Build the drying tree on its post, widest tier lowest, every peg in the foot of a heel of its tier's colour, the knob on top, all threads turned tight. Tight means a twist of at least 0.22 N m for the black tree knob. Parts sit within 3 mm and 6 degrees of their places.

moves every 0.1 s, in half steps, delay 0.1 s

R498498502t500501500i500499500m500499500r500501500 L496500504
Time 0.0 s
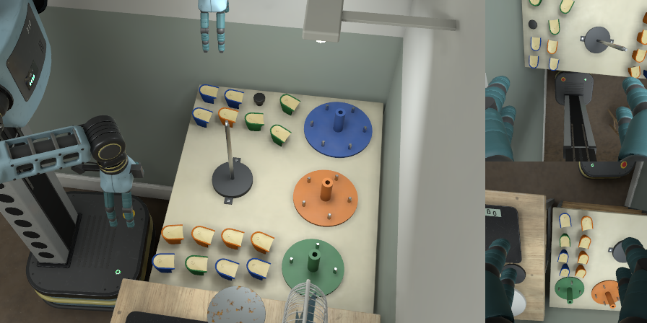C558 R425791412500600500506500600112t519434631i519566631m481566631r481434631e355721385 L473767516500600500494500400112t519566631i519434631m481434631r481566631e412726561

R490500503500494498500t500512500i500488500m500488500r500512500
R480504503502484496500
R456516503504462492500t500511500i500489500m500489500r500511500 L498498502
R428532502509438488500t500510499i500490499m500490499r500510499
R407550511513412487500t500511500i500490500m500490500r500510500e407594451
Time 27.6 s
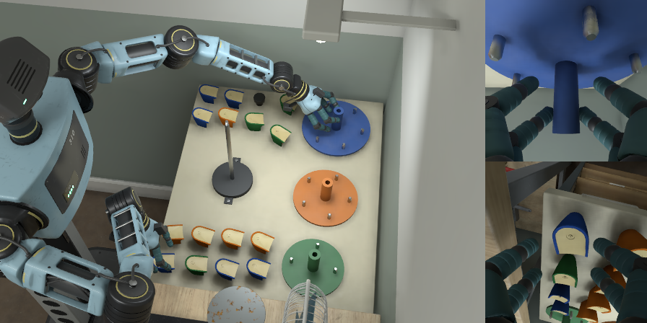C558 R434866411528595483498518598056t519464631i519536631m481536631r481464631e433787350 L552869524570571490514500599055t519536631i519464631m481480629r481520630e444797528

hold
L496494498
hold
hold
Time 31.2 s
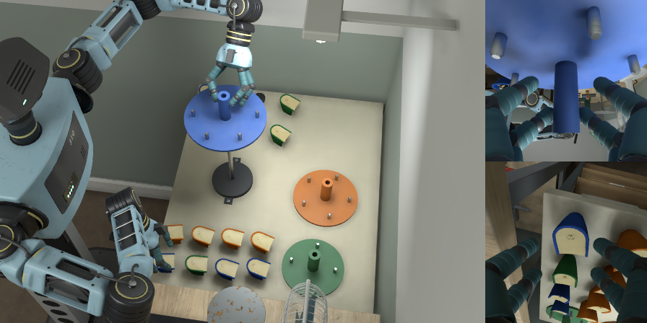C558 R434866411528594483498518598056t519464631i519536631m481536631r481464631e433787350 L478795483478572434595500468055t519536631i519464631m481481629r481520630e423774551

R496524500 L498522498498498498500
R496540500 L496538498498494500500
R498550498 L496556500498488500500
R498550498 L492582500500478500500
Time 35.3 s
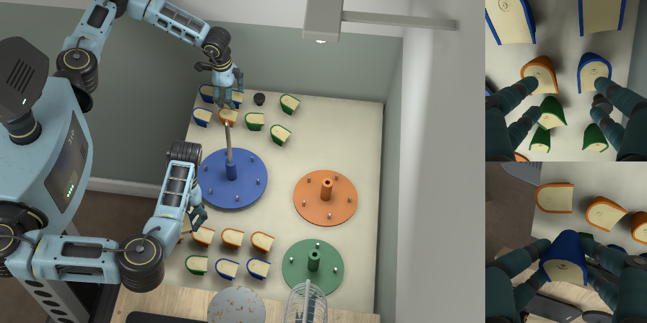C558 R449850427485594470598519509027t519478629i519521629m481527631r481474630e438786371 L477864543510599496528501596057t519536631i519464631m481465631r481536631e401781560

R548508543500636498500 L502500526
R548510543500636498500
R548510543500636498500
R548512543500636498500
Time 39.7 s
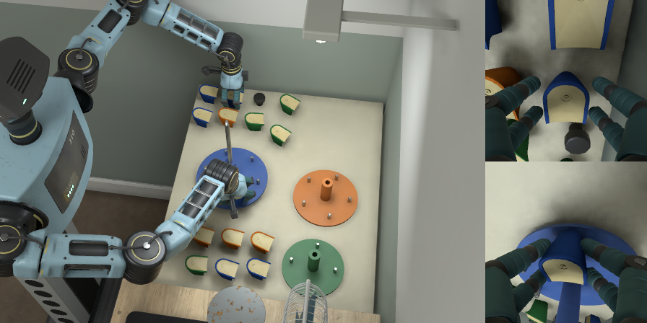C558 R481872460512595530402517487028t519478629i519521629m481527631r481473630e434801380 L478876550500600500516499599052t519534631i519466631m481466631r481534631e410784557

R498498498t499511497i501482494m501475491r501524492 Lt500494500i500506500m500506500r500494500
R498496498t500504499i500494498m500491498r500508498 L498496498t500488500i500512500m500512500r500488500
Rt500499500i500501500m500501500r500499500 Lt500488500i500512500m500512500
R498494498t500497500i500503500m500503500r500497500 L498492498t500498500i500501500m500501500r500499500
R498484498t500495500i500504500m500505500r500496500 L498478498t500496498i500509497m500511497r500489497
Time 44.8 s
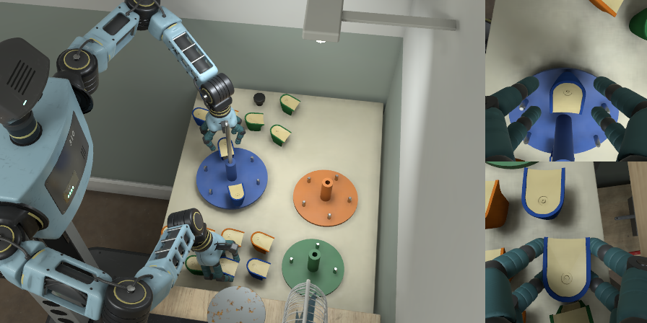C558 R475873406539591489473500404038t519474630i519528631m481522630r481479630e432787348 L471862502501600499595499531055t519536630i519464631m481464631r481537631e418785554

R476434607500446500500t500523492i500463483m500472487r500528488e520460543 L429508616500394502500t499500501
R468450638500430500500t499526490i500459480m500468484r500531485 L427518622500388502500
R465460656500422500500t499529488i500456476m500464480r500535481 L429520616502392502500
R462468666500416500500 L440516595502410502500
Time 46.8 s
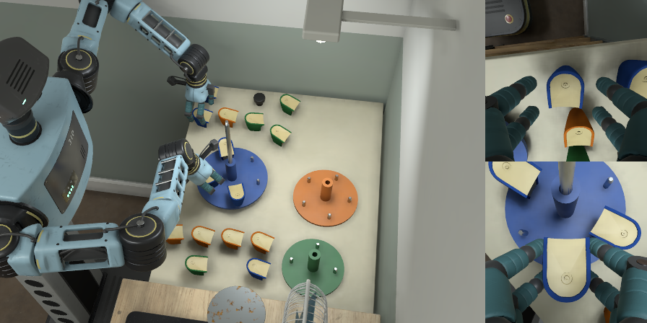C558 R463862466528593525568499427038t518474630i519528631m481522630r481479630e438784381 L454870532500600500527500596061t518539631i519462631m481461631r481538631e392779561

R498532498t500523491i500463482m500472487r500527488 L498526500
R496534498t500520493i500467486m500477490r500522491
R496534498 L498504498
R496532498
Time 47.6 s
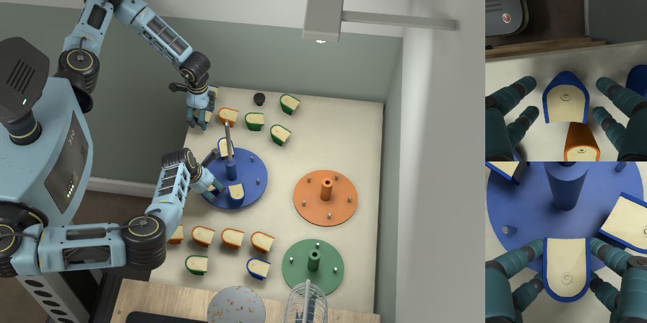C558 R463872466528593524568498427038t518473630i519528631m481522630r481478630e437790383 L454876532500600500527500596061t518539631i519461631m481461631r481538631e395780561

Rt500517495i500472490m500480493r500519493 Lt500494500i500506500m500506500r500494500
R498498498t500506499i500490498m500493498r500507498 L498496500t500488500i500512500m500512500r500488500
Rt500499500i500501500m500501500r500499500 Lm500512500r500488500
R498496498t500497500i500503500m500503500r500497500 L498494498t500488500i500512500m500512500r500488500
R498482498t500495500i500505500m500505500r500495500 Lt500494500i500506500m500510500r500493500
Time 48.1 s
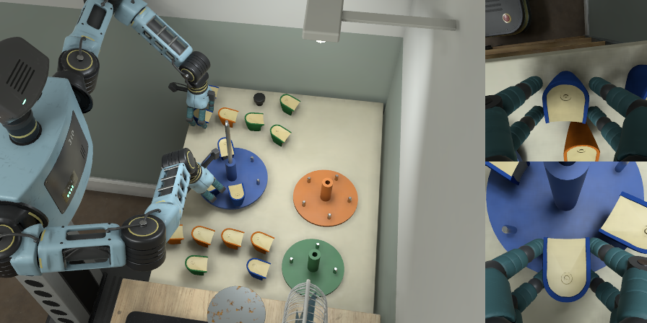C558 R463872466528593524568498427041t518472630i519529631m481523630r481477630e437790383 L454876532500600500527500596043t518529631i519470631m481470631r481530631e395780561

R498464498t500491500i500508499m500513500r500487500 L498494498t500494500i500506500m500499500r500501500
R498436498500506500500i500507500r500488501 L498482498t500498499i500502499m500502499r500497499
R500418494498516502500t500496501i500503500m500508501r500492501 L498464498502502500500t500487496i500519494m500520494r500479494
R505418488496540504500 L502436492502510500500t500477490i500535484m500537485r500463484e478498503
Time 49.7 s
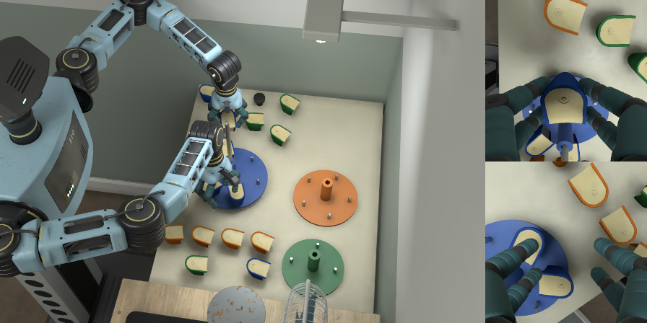C558 R471856451506598483422494438056t518464631i519536631m481536631r481464631e436785392 L477851508499600500600501498026t518519629i519477631m481473631r481526631e418783554

R517518451510630509500 L568518426498614498500
R521518443512628507500 L554516437498594498500
R530516434514628505500 L539512452498570498500
R539516418516628501500 L522506471500542498500
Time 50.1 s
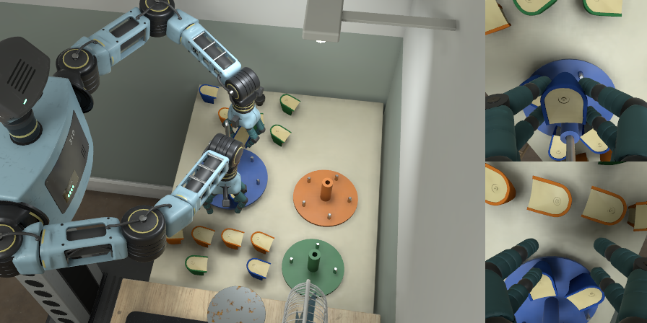C558 R474860442489599491401490510056t518464631i519536631m481536631r481464631e437790384 L489855495499600500577501436026t518519629i519477631m481473631r481526631e433785544

R545512410516628499500
R548512401518628495500 Lt500477490i500540477m500543477r500458477
R550512399516628493500 Lt500483494i500532485m500535485r500466485
R552512399517628489500
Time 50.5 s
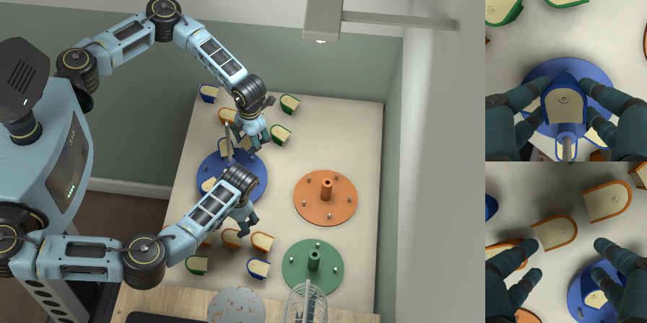C558 R481862431489599506424487564056t518464631i519536631m481536631r481464631e437791371 L492855493500600500568500427026t518520629i519477631m481473631r481526631e435786542

R552512399515628487500
R550512403511624485500
R545510408509618484500
R536508426507596486500
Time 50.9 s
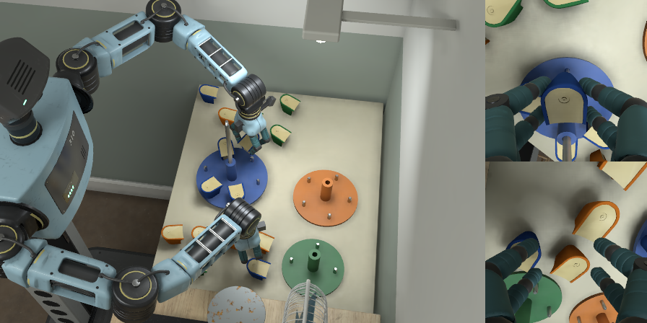C558 R490864416504598517480484597056t518464631i519536631m481536631r481464631e434792354 L492855493500600500568500427027t518520630i519477631m481473631r481526631e435786542

R527506445505572488500
R514502467502544492500
R507502482
R500500492
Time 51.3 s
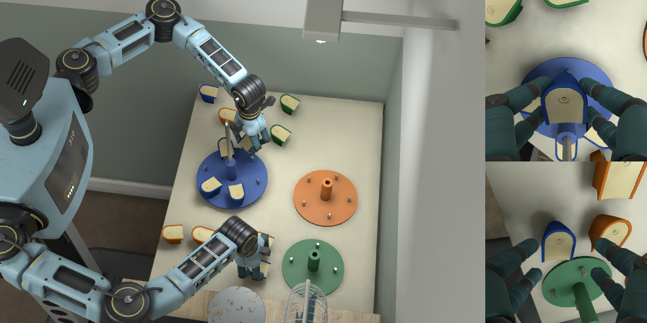C558 R495866406518597515524481595056t518464631i519536631m481536631r481464631e431792347 L492855493500600500568500427027t518520630i519477631m481473631r481526631e435786542

hold
hold
hold
L500512496500504502500
L502528496498508504500
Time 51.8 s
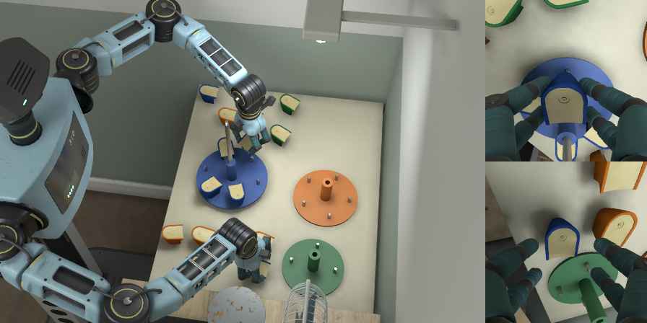C558 R496866405519597514526481595056t518464631i519536631m481536631r481464631e431792347 L492855493500600500568500427027t518520630i519477631m481473631r481526631e435786542

L502542496498512504500
L502548496498512504500
L500542496i500534483m500537483r500464483
L498536496
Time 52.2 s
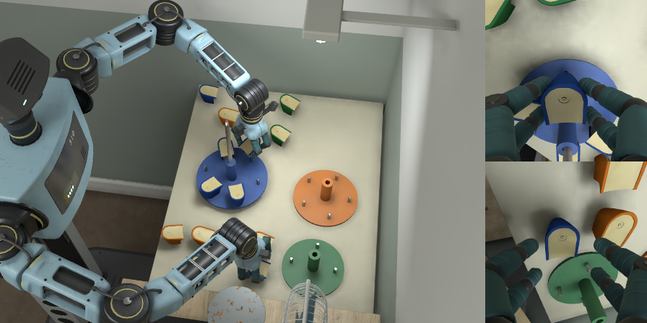C558 R496866405519597514526481595056t518464631i519536631m481536631r481464631e431792347 L492861492498600499564501424027t518520630i519477631m481473631r481526631e436788541

L498532498t500479492i500538480m500540480r500460480
L498532500t500483495i500532485m500535485r500466485e509504490
L498534500e509504490
L498532500e507510490
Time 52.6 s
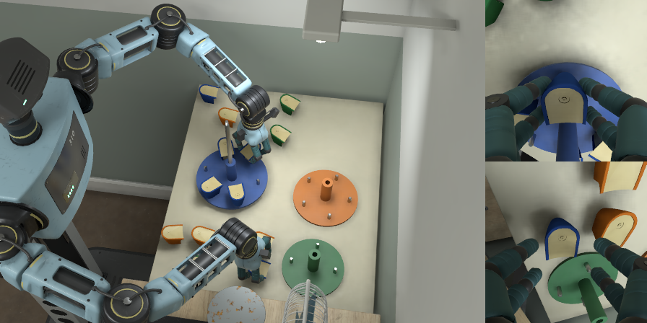C558 R496866405519597514526481595056t518464631i519536631m481536631r481464631e431792347 L492867492497600499563501422027t518520630i519477631m481473631r481526631e437789539

L496524498t500482493i500534483m500537483r500464483e504510492
Lt500483494i500532485m500535485r500466485
hold
hold
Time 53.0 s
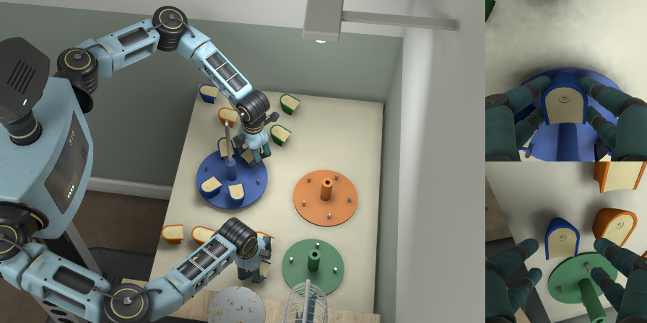C558 R496866405519597514526481595056t518464631i519536631m481536631r481464631e431792347 L492871492497600499563501422027t518520630i519477631m481473631r481526631e438790538

hold
L494500504500492500500
L490498507500484500500t500480492i500536481m500539481r500462481
L483498513500472500500t500478490i500539478m500542478r500458478
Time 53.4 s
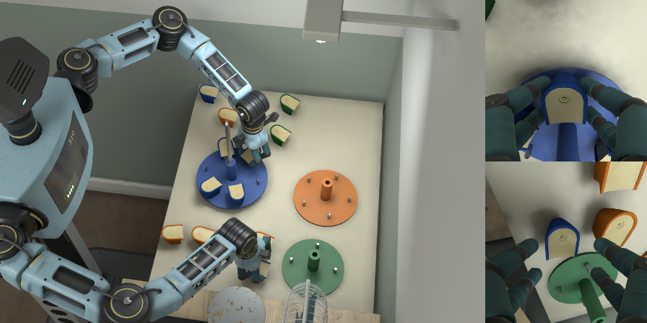C558 R496866405519597514526481595056t518464631i519536631m481536631r481464631e431792347 L492871492498600499563501423027t518520630i519477631m481473631r481526631e438790539

L477498517500462500500t500475488i500542474m500545474r500455474
L473498520500454500500t500480492i500536481m500539481r500461481
L469498520500450500500t500484495i500532485m500535485r500466485
L469498518500450500500t500483494i500534483m500537483r500464483
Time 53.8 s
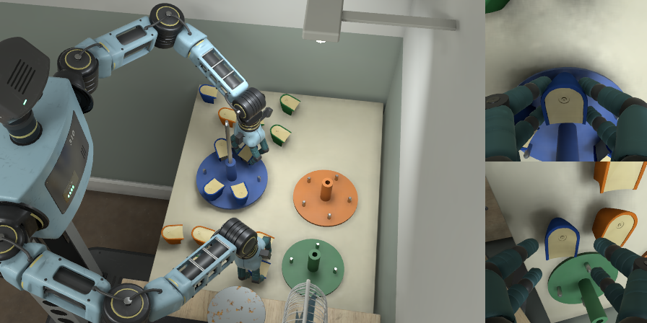C558 R496866405519597514526481595056t518464631i519536631m481536631r481464631e431792347 L490871495498600498576500435026t518520630i519477631m481473631r481526631e435790541

L467498514500450500500
L467498512500450502500t500479492i500537480m500540480r500460480
L465498512500450502500t500476489i500541476m500543476r500457476
L463498508500450502500t500475488i500542474m500545474r500455474
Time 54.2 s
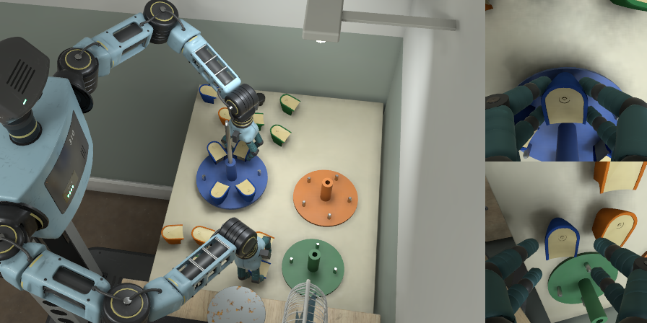C558 R496866405519597514526481595056t518464631i519536631m481536631r481464631e431792347 L485871497499600498591500458026t518520630i519477631m481473631r481526631e431790545

L463498508500450502500t500475489
L464498504502452502500
L462498502502452502500
L462498500500450500500
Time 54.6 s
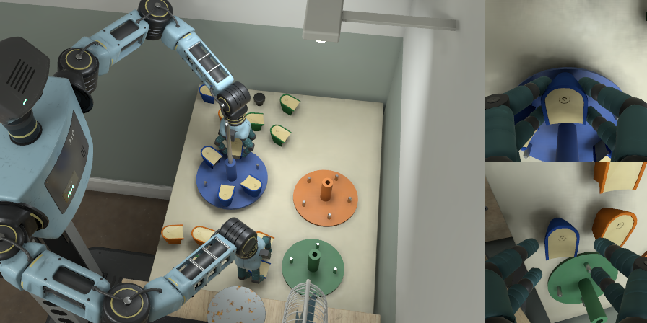C558 R496866405519597514526481595056t518464631i519536631m481536631r481464631e431792347 L480871499499600497599501484026t518520630i519478631m481473631r481526631e427789548

L462498498500450500500
L462498496500450500500
L464498494500452502500
L468498492500458502500
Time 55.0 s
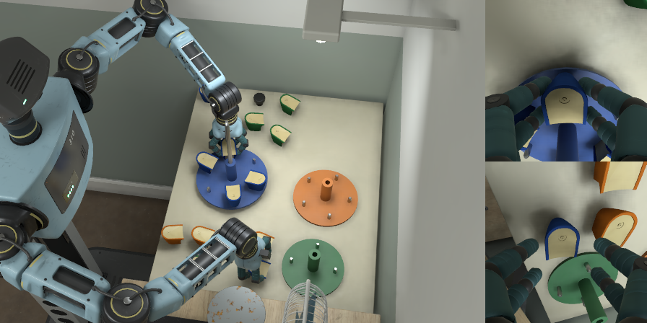C558 R496866405519597514526481595056t518464631i519536631m481536631r481464631e431792347 L475871499500600497599501510026t518520630i519478631m481473631r481526631e423789550

L474498493500466500500
L482498493500478500500
Lt500481493i500536481m500539481r500462481
Lt500485495i500531485m500534485r500466485
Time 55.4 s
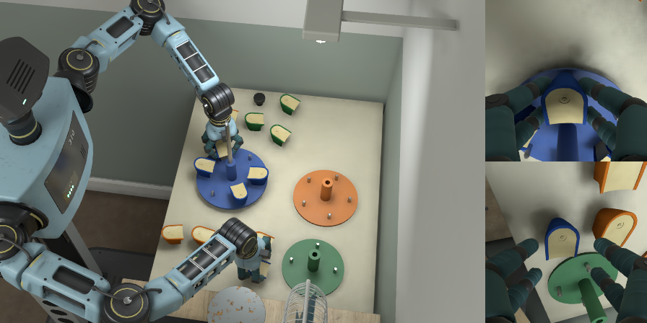C558 R496866405519597514526481595056t518464631i519536631m481536631r481464631e431792347 L471871498500600497595501530026t518520630i519478631m481473631r481526631e421788552

hold
Lt500484494
hold
R496500498t500497500i500503500m500503500r500497500 Lt500488496i500524490m500527490r500473490
R496510500 Lt500496499i500509498m500510498r500490498
R496526500r500497500 Lt500501500i500499500m500499500r500501500
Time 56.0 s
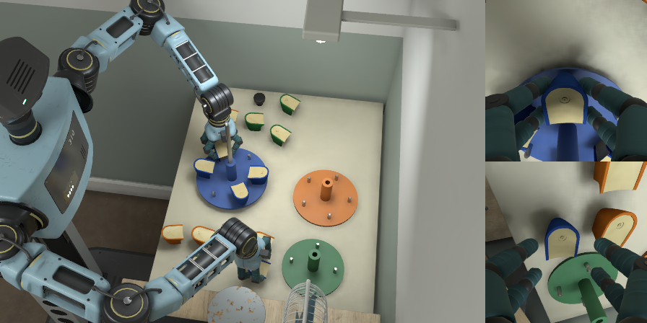C558 R496866405519597514526481595058t518463631i519537631m481537631r481463631e431792347 L470871498500600497595501532027t519521630i519477631m481473631r481527631e421788552

R496542500 Lt500503500i500497500m500497500r500503500
R496554500 L498494500t500505500i500495500m500495500r500504500
R496552498 L498482500t500515500i500488500m500488500r500511500
R496542500 L498466502500498498500t500513500i500488500m500490500
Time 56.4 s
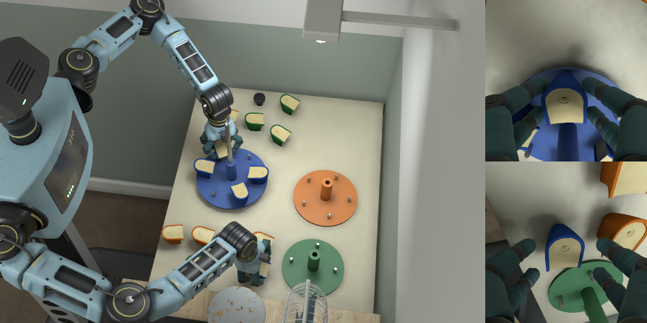C558 R495872406519597514526481595062t518461631i519539631m481539631r481462631e431795348 L470871498500600497595501532035t519525631i519473631m481469631r481531631e421788552

R498526498 L495446512500492498500t500509500i500492500m500496500r500504500
L490434531500482496500
L480444567500462492500m500502500
L472466605501442488500
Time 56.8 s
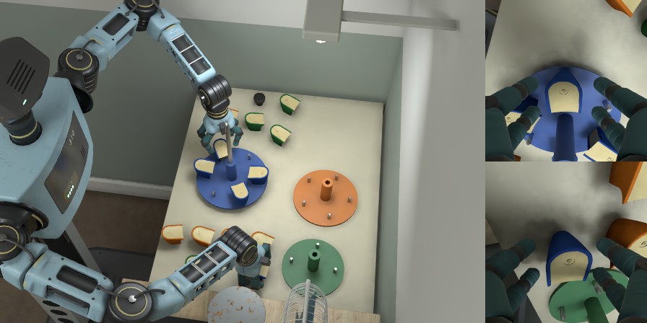C558 R495877406519597514526481595062t518461631i519539631m481539631r481461631e431797350 L470863500501600497593500537056t519536631i519464631m481463631r481537631e418786553

L464492636501426484500
L461508656503416482500e376468531
L460514664505410482500e381472521
L458518666507408482500e391476512
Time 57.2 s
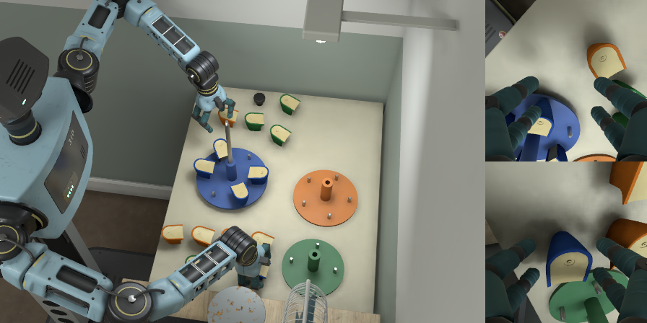C558 R495877406519597514526481595062t518461631i519539631m481539631r481461631e431798350 L465862521510599500572493569056t519536631i519464631m481464631r481537631e401780560

L461516662509408484500e414480503
L461518652511414487500e432482500
L467516624511428489500e456490497
L475510593508446492500
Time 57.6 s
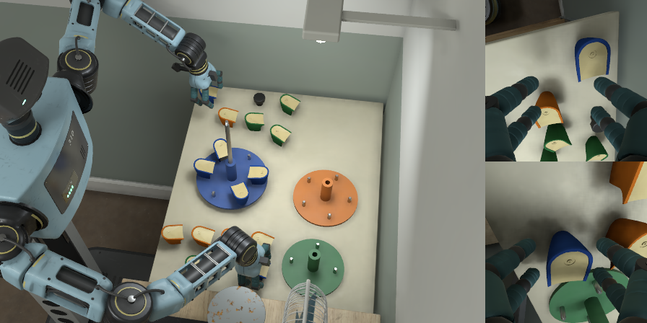C558 R495877406519597514526481595062t518461631i519539631m481539631r481461631e431798350 L460864546516598510531485594056t519536631i519464631m481464631r481537631e386777561

L485506555506468494500
hold
L495500510
L496498502502498500500
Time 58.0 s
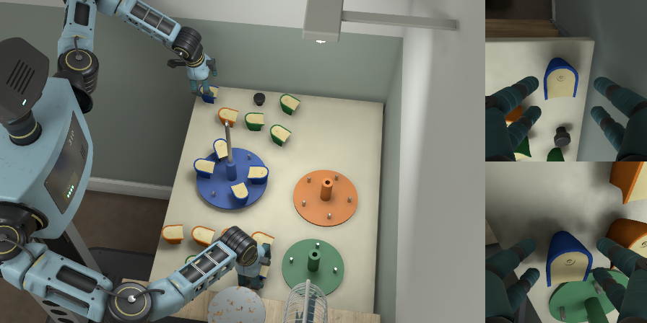C558 R495877406519597514526481595062t518461631i519539631m481539631r481461631e431798350 L457866556517597516513482597056t519536631i519464631m481464631r481537631e382776561

hold
hold
R498498500t500506500i500494500m500494500r500506500 L498498498
R498496500t500512500i500488500m500488500r500512500
Rt500512500i500488500r500512500
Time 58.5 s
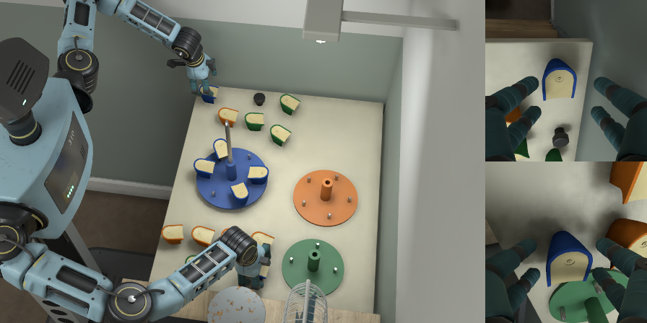C558 R495877406519597514526481595057t518464631i519537631m481537631r481464631e431798350 L457866556516597517512481597056t519536631i519464631m481464631r481537631e382776560

Rt500512500i500488500m500488500r500512500
R498496498t500501500i500498500m500498500r500501500
R498494498t500505498i500490497m500488497r500512497
R498480498t500515494i500476490m500471489r500528490
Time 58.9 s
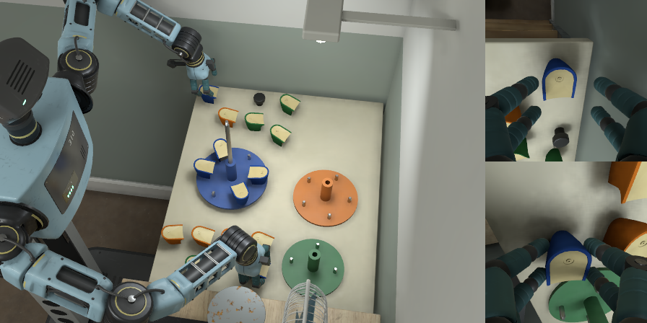C558 R495876406519597514526481595036t518475631i519526631m481529632r481471631e431798350 L457866556516597517512481597056t519536631i519464631m481464631r481537631e382776561

R496462502500498500500t500526488i500462480m500457478r500542479
R489438515500490500500t500525489i500463480m500457477r500544477
R478420535500478500500t500519493i500471487m500464484r500537483
R460420570500458500500t500514495i500476490m500469487r500533487
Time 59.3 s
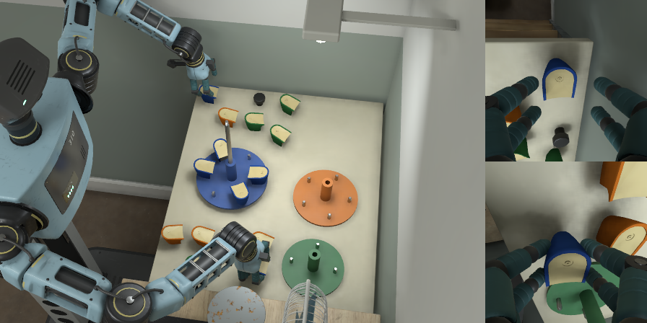C558 R494869408518597515522481596028t519478629i519522629m481527631r481472631e431794348 L457866556516597517512481597056t519536631i519464631m481464631r481537631e382776561

R442430605500438502500t500517493i500472487m500465484r500537483
R426444634500420502500t500520492i500468484m500461481r500540480
R419456652500408500500t500523490i500464481m500458477r500544476
R413468659500402500500
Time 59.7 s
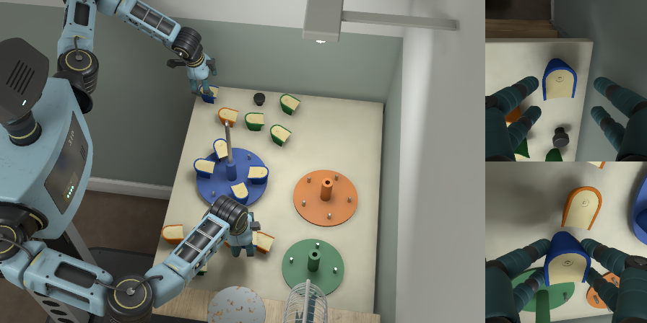C558 R486860423513597520492481598028t519478629i519522629m481527631r481472631e433791351 L457866556516597517512481597056t519536631i519464631m481464631r481537631e382776561

R413476661500402500500
R413484659502404500500i500465481
R417492651502408500500
R431496624502424500500
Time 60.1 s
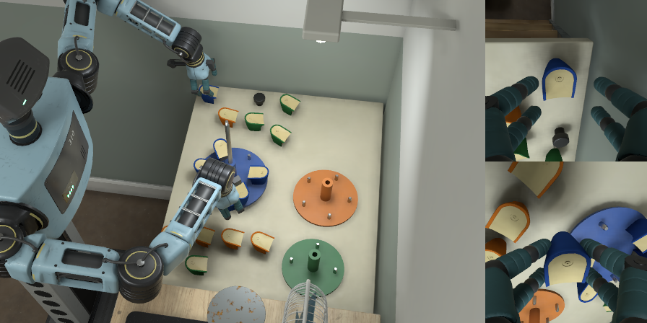C558 R473856448501597523444482581027t519478629i519522629m481526631r481472631e437791366 L457866556516597517512481597056t519536631i519464631m481464631r481537631e382776561

R449498591500444500500
R467496554502466500500
Rt500517494i500472487m500465484r500537483
R492498508t500514496i500476491m500469488r500533487
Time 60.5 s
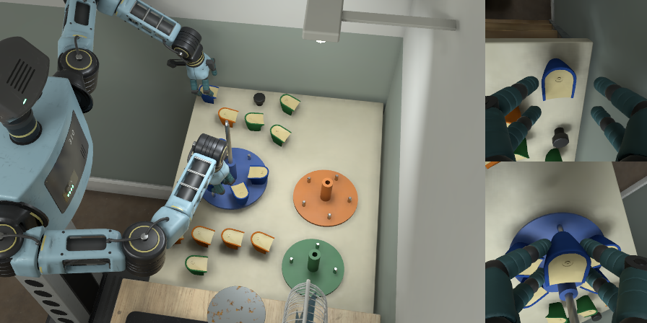C558 R465856463494597522422481560027t519478629i519522629m481526631r481472631e437792381 L457866556516597517512481597056t519536631i519464631m481464631r481537631e382776561

hold
Rr500533486
hold
R498500498 L498500500t500503500i500497500m500497500r500502500
R496512498496500496500 L500512498
